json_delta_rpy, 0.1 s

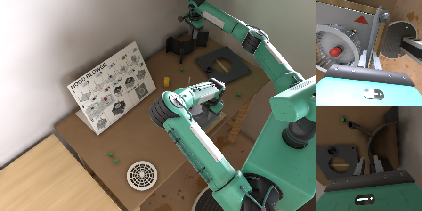R 726 -597 145, 0 0 -100, 94 -35 0, 29. L 400 -179 96, 0 0 -100, -98 20 0, 17. Base. Camera 171 607 1277, 32 -48 -81, -84 -55 0

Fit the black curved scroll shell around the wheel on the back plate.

{"right": {"position": {"x": 0.3, "y": 0.2, "z": -7.5}}, "left": {"position": {"x": 0.1, "y": -0.1, "z": 13.6}}}
